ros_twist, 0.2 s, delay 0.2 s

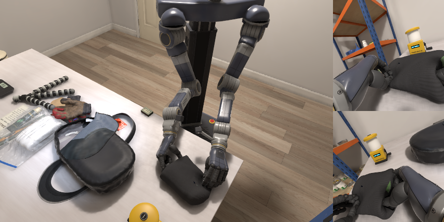R 635 -288 784, 76 37 -53, 44 -90 0, 41, tips 15 8 125, 15 85 125, 6 44 74, -10 40 66, -21 39 60. L 704 -185 778, 52 -48 -71, -77 8 -63, 0, tips 16 -41 122, 21 -55 125, 4 -56 125, -13 -52 122, -28 -53 109. Camera 1083 -408 1547, -71 13 -69, 16 99 1

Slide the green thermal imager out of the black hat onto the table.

right_twist: {linear: {x: 0.000, y: 0.000, z: 0.000}, angular: {x: 0.00, y: 0.00, z: 0.00}}
right_gripper: {position: 0.033}
right_thumb: {thumb_x: -0.001, thumb_y: 0.016, thumb_z: -0.003}
right_index: {index_x: 0.000, index_y: -0.005, index_z: 0.000}
right_middle: {middle_x: 0.000, middle_y: 0.000, middle_z: 0.000}
right_ring: {ring_x: 0.000, ring_y: 0.000, ring_z: 0.000}
right_little: {little_x: 0.000, little_y: 0.000, little_z: 0.000}
left_twist: {linear: {x: 0.001, y: -0.003, z: -0.006}, angular: {x: 0.00, y: 0.00, z: 0.00}}
left_gripper: {position: 0.003}
left_thumb: {thumb_x: 0.000, thumb_y: 0.000, thumb_z: 0.000}
left_index: {index_x: 0.000, index_y: 0.000, index_z: 0.000}
left_middle: {middle_x: 0.000, middle_y: 0.000, middle_z: 0.000}
left_ring: {ring_x: 0.000, ring_y: 0.000, ring_z: 0.000}
left_little: {little_x: 0.000, little_y: 0.000, little_z: 0.000}
